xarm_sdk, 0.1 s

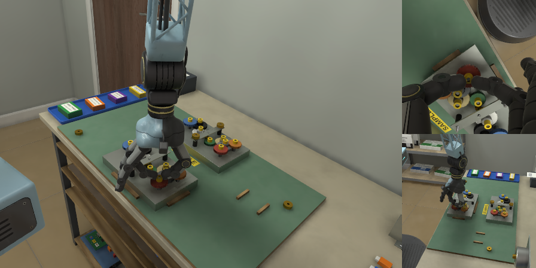R 501 -37 79, -7 -7 -99, -67 74 0, 7, tips 0 -17 158, 30 95 176, 0 14 160, -30 95 176. Camera 47 -420 596, 72 44 -54, 57 -82 10
arm.set_servo_cartesian([500.5, -36.8, 78.7, -179.9, -5.9, -138.0])
arm.set_gripper_position(42)
arm.move_thumb(0.0, -16.9, 158.1)
arm.move_index(30.3, 95.2, 176.1)
arm.move_middle(0.0, 13.8, 160.2)
arm.move_ring(-30.3, 95.2, 176.0)

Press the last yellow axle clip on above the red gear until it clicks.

arm.set_servo_cartesian([503.9, -42.2, 96.5, -179.9, -5.5, -138.8])
arm.set_gripper_position(55)
arm.move_thumb(0.0, -17.6, 158.2)
arm.move_index(30.3, 94.8, 176.3)
arm.move_middle(0.0, 14.6, 160.0)
arm.move_ring(-30.3, 95.6, 175.9)
